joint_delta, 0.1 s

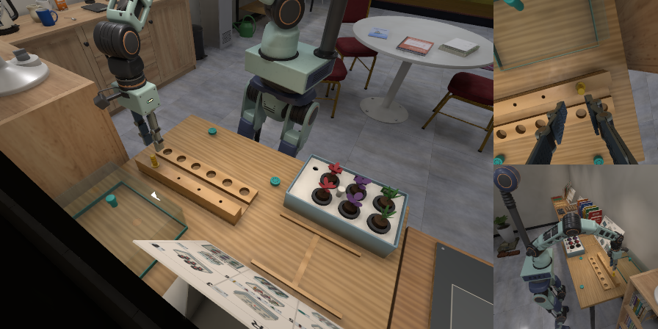R joints 33 51 41 91 -39 54 14, 572 -50 161, 0 1 -100, 14 -99 -1, 36. Torso joints 443. Camera 812 505 644, -53 -43 -73, -65 76 3

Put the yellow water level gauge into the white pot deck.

R496524484481488488492500
